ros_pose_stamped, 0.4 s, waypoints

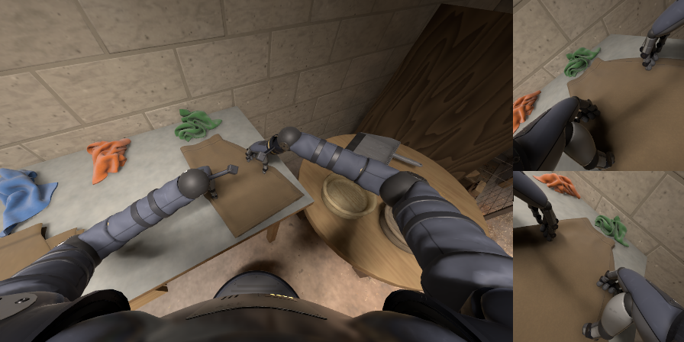R 571 -1 821, -5 8 -100, 72 70 2, 72, tips 15 4 124, 21 90 126, 4 91 125, -13 91 121, -28 92 108. L 466 164 820, 4 -7 -100, -92 -38 -1, 71, tips 15 -4 124, 21 -90 125, 4 -90 125, -12 -91 121, -28 -92 108. Base. Head 0 53. Camera 125 0 1364, 61 0 -80, 0 -100 0
right_pose: {position: {x: 0.5714, y: -0.0009, z: 0.8206}, orientation: {x: -0.389, y: -0.920, z: -0.027, w: 0.037}}
right_gripper: {position: 0.0719}
right_thumb: {thumb_x: 0.0149, thumb_y: 0.0036, thumb_z: 0.1245}
right_index: {index_x: 0.0208, index_y: 0.0902, index_z: 0.1255}
right_middle: {middle_x: 0.0039, middle_y: 0.0909, middle_z: 0.1252}
right_ring: {ring_x: -0.0126, ring_y: 0.0909, ring_z: 0.1214}
right_little: {little_x: -0.0278, little_y: 0.0923, little_z: 0.1080}
left_pose: {position: {x: 0.4655, y: 0.1644, z: 0.8205}, orientation: {x: 0.830, y: -0.556, z: 0.039, w: 0.018}}
left_gripper: {position: 0.0713}
left_thumb: {thumb_x: 0.0152, thumb_y: -0.0038, thumb_z: 0.1240}
left_index: {index_x: 0.0211, index_y: -0.0901, index_z: 0.1251}
left_middle: {middle_x: 0.0043, middle_y: -0.0902, middle_z: 0.1251}
left_ring: {ring_x: -0.0124, ring_y: -0.0910, ring_z: 0.1214}
left_little: {little_x: -0.0276, little_y: -0.0919, little_z: 0.1083}
base: {forward: 0.0000, left: 0.0000, turn_left: 0.000}
head: {pan: 0.000, tilt: 0.919}

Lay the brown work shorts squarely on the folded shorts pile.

right_pose: {position: {x: 0.5714, y: -0.0009, z: 0.8166}, orientation: {x: -0.389, y: -0.920, z: -0.028, w: 0.033}}
right_gripper: {position: 0.0722}
right_thumb: {thumb_x: 0.0151, thumb_y: 0.0033, thumb_z: 0.1245}
right_index: {index_x: 0.0208, index_y: 0.0899, index_z: 0.1255}
right_ring: {ring_x: -0.0126, ring_y: 0.0907, ring_z: 0.1214}
right_little: {little_x: -0.0278, little_y: 0.0925, little_z: 0.1078}
left_pose: {position: {x: 0.4655, y: 0.1644, z: 0.8165}, orientation: {x: 0.827, y: -0.560, z: 0.041, w: 0.022}}
left_gripper: {position: 0.0722}
left_thumb: {thumb_x: 0.0152, thumb_y: -0.0028, thumb_z: 0.1240}
left_index: {index_x: 0.0210, index_y: -0.0894, index_z: 0.1251}
left_middle: {middle_x: 0.0043, middle_y: -0.0895, middle_z: 0.1251}
left_ring: {ring_x: -0.0124, ring_y: -0.0911, ring_z: 0.1214}
left_little: {little_x: -0.0276, little_y: -0.0923, little_z: 0.1084}
head: {pan: -0.001, tilt: 0.919}
